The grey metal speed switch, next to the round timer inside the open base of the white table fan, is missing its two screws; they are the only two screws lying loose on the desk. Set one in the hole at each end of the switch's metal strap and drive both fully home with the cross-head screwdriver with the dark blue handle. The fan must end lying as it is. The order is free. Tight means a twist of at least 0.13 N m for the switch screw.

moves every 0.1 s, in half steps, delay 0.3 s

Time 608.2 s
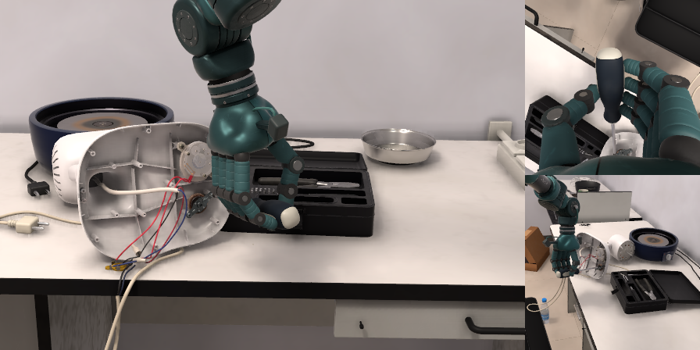C519 R502593499530595496417524450024t500477645i535518646m512519646r488518646l465516647

R499500504
hold
hold
R499498502
hold
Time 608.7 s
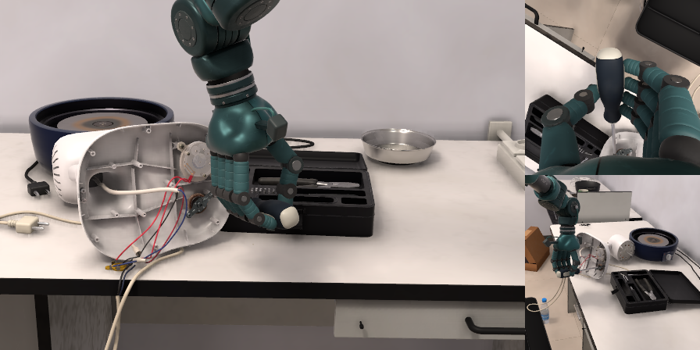C519 R502593499530595496417524450024t500477645i535518646m512519646r488518646l465516647

hold
hold
R500500500
R498500501
hold
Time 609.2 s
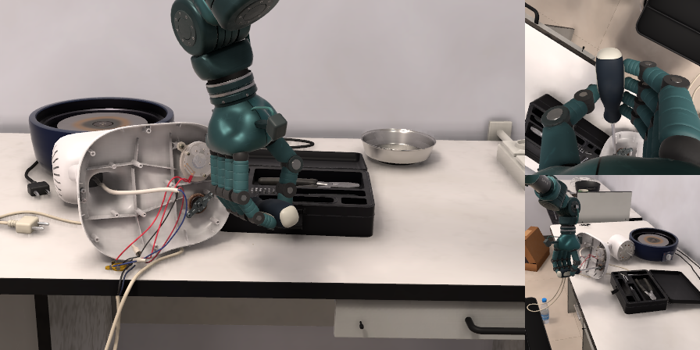C519 R502593500530595496417524450024t500477645i535518646m512519646r488518646l465516647

R499500502
R499500502499502504500
R499500502496502507500
R501498502495502511500
R501498502494502513500
